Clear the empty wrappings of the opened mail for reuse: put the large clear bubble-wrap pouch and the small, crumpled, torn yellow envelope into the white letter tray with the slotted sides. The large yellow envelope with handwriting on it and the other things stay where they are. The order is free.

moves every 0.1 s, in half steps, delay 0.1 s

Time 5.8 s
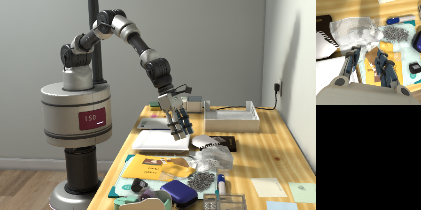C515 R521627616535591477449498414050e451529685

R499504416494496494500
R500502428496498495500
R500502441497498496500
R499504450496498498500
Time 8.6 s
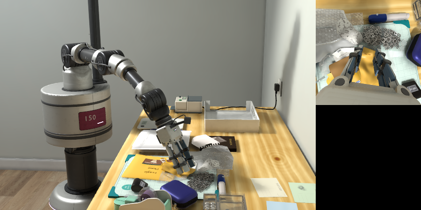C515 R521649591541587475453497412036e450568671

R498508499499500502490
R500508500499500502490
R500508500500500500490
R498508499500500500491
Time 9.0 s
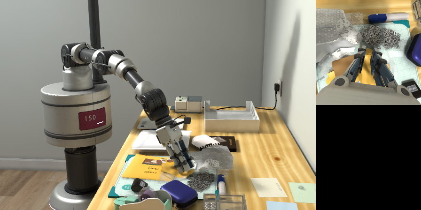C515 R521649590541587474453496412019e450567671

R499508502500500500492
R501506503502500501494
R501498503
R500488500
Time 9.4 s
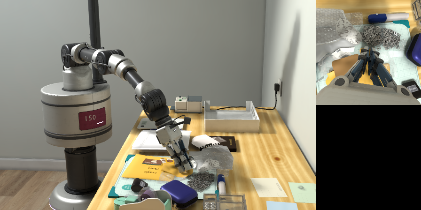C515 R521649590541587474453496412004e450567671

R499472502500500500495
R501458503
R504448509
R506456510
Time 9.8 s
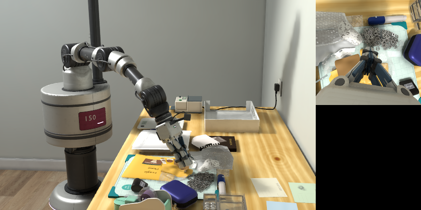C515 R521644591541587475453497412000e450563671

R505474507
hold
hold
hold
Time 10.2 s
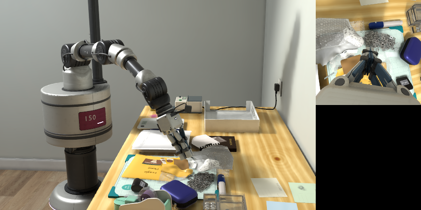C515 R521639592541588475453497412000e450557672

R503500495501502498540
R504500488500504496540
R504504484500508496540
R505506482499510493540
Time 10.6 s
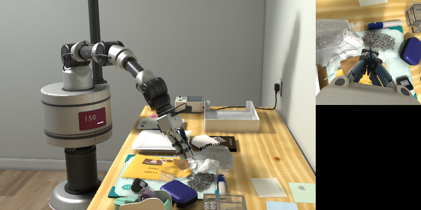C515 R522639591542587474451498413005e450559672

R507512486500512491540
R504518488500512491537
R503522495
R501524498499504497500
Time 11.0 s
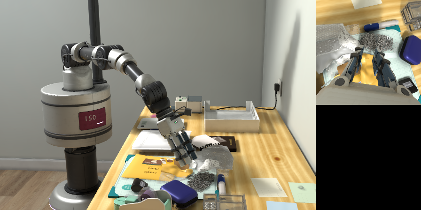C515 R523641588544585471445501417039e450562671

R502526501
R500522500
R500520500
R500520500
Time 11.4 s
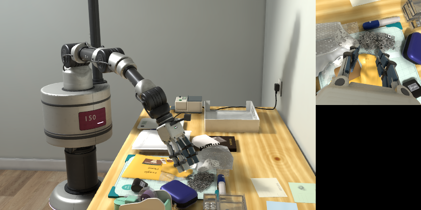C515 R523646588545584470443501418058e450566671

R500518500
R500514500
R500508500
hold
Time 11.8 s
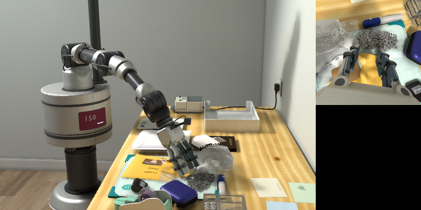C515 R523649588545584470443501418058e450569671

hold
R498506499500500500490
R496508498500500500490
R496508495502500501490
R496508495502500501490
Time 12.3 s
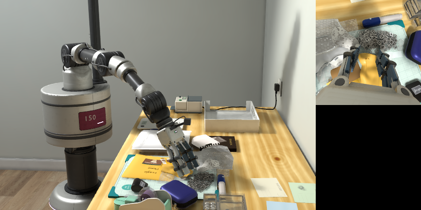C515 R523649588545584469443500418055e450569671

R496508498503500499490
R496508498501500498490
R496510498501500498490
R496510498502500501490
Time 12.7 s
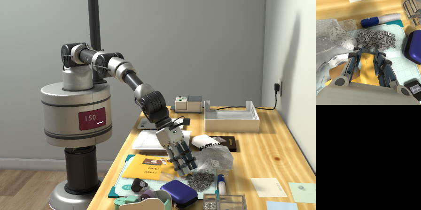C515 R522649587545584470443501418040e449570671

R496512498502500501490
R498512499502500501490
R497512501503500499490
R499512502503500499490
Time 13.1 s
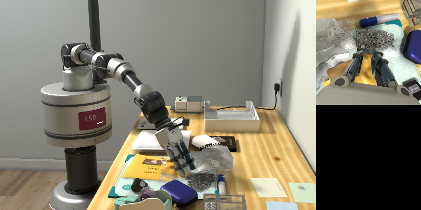C515 R521649586545584469443500418024e449572671

R499512502502500501490
R500510504502500501492
R500502504502500501494
R500490504
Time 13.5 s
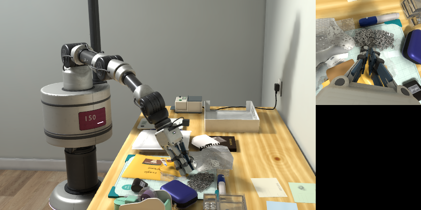C515 R521649585545584469443500418009e449573670

R501474503
R503458504
R504446509
R506442514
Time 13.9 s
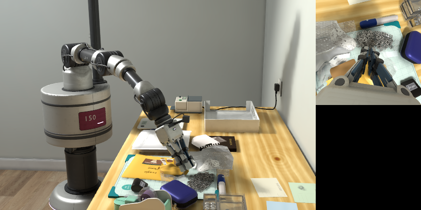C515 R522645586544584470443501418007e449567671

R508442520
R509444521
R509452521
R506460514
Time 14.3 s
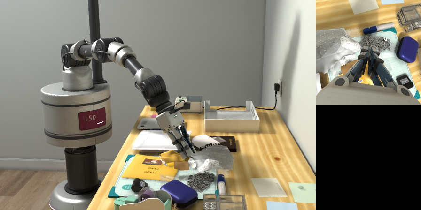C515 R523634590545584470443501418007e450553673

R502476508
hold
hold
hold
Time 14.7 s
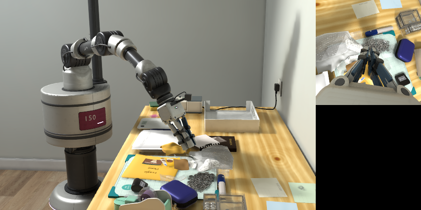C515 R524628592544584470443501418007e450548674

hold
R510492519500498500500
R522486539
R535478562500496500500
R539478572502496501500
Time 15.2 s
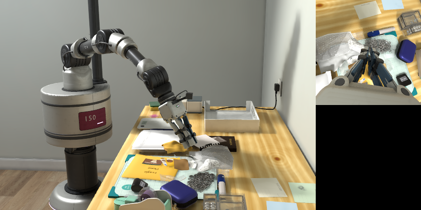C515 R526627595545584470444501417007e451545676

R546478583504496500500
R551480595504496500500
R557486602504494502500
R557490602504494502500
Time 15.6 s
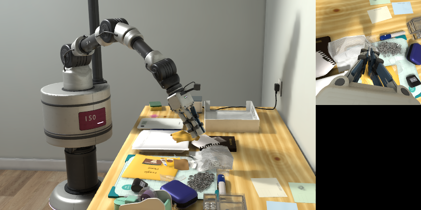C515 R535622612546585473446502416007e455534684

R557494602504494502500
R558498603504492500500
R557500602504492500500
R557500602504492500500
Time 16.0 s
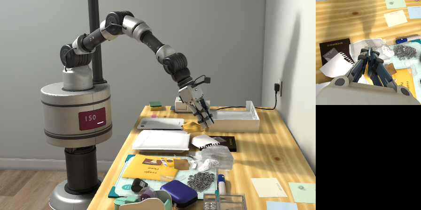C515 R546621632546586477450503414006e460528694

R557500605504492500500
R557500605504492502500
R558500603504492502500
R558500603504492500500
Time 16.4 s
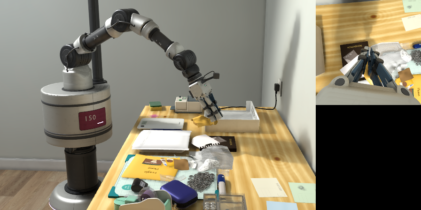C515 R557621653546587481454505411006e466527703

R557500602504492500500
R556500604504494500500
R558500603504494500500
R557502605504492500500
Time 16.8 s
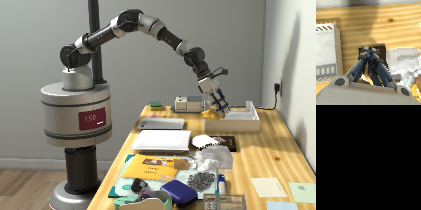C515 R569621674547587486458507409006e471528713

R558500603504492500500
R557498602504492500500
R556500604504494502500
R557502602504494500500
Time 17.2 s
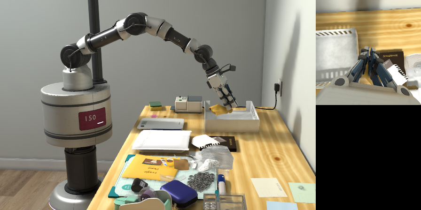C515 R580621695547588490463510408006e477533722

R557510602503494499500
R553524596503494499500
R543552577
R530574550503496499500
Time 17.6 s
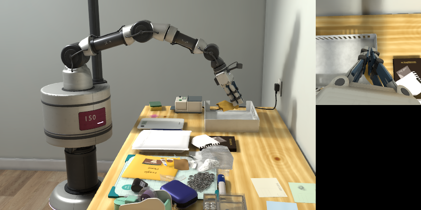C515 R591623716547588494466511407006e483543732

R513582523
R505578507
R502566501
R501558498
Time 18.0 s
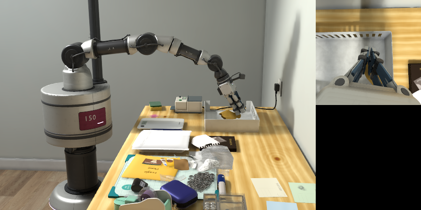C515 R595638723547588495468512406006e487557734

R501544498
R498532499
R498516499
R500506500
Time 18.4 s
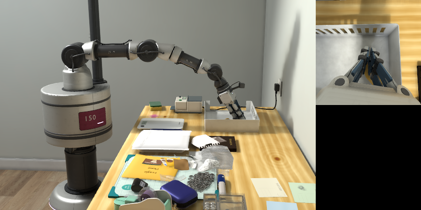C515 R595648723547588495468512406006e487565734

hold
hold
hold
R500498500500500500528
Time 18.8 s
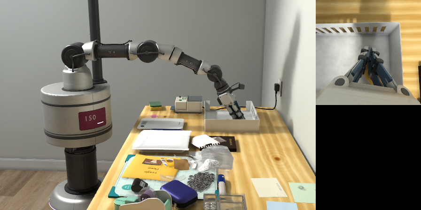C515 R595648723547588495468512406006e487565734

R500496500
R500494500
R500494500
hold
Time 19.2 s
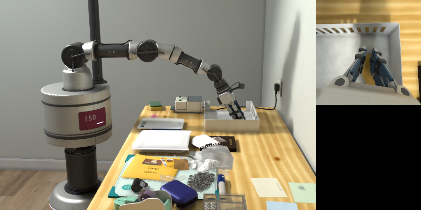C515 R595648723547588495468512406022e487565734

hold
hold
hold
R500480500
R500458500
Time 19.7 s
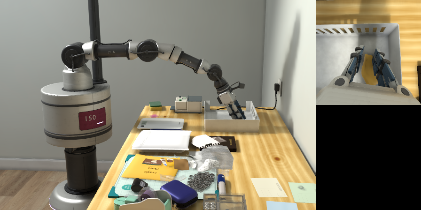C515 R595647723547588495468512406034e487564734

R501432498
R497424496497502501500
R495414479497508501500
R486414459496514500503
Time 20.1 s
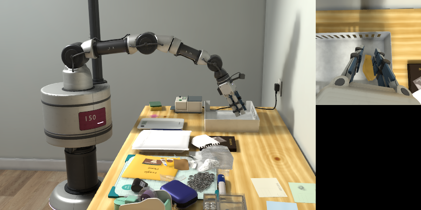C515 R595634722547588494467511406034e486555734

R477432424495518497500
R467458403494520499504
R463484390494522499500
R464494388492524498503
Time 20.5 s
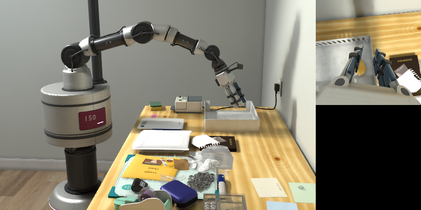C515 R590622706547587485455509411039e483542731

R463500385492526498500
R463498385492526498504
R463500385492526498500
R462500385490526497503
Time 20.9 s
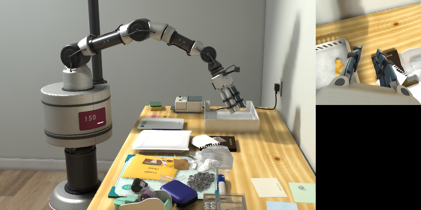C515 R583621683545585473441505420046e480539723

R462506387490526497500
R462512387490526497503
R465518391492526498500
R466524394492524498500
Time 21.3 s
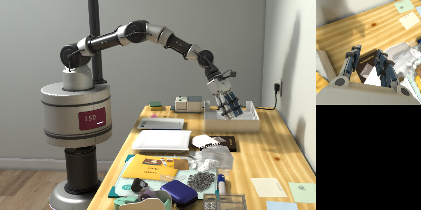C515 R575623661540582460428502431051e478540715

R469530404492520498500
R473534415495518497500
R477532429496514498500
R480530440496510498503
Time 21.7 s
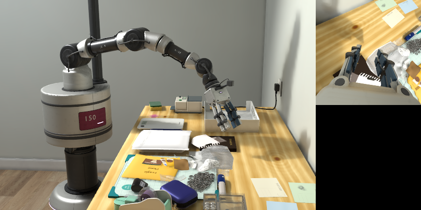C515 R569629642535580452419501442051e477548707

R484526453496508500503
R489520465496506498503
R495512479498504499500
hold
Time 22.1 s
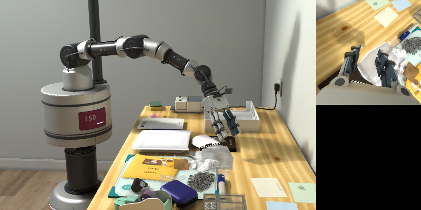C515 R566634633533579448416500446054e477555703

R500500500
hold
hold
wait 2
R500520500500500500497
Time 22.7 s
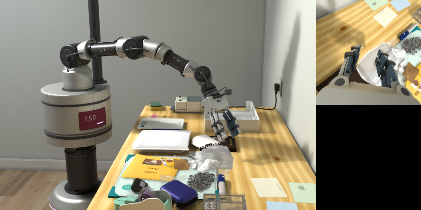C515 R566634632533579448415500447054e477556702

R500542500498500499500
R500560500
R503558499
R502550501
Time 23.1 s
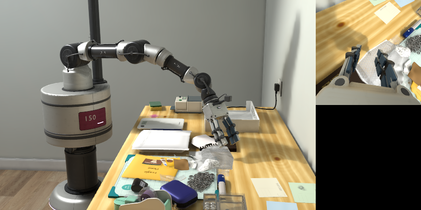C515 R566642632533578448415500447051e477561702

R500544500
R500532500
R500522500
R500512500
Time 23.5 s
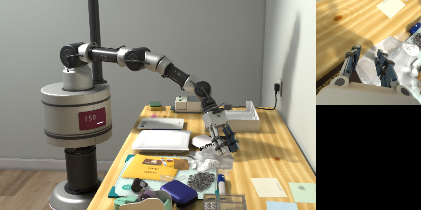C515 R566650632533578448415500447051e477569702

R500508500
hold
hold
R498508499500500500460
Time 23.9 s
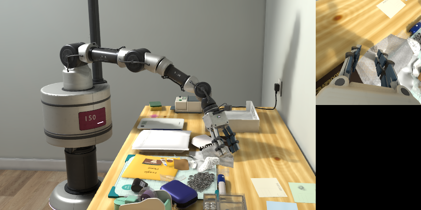C515 R566650632533578447415500447051e478571702

R496510498500500500460
R495510497500500500460
R493510496502500501490
R493512496503500499490
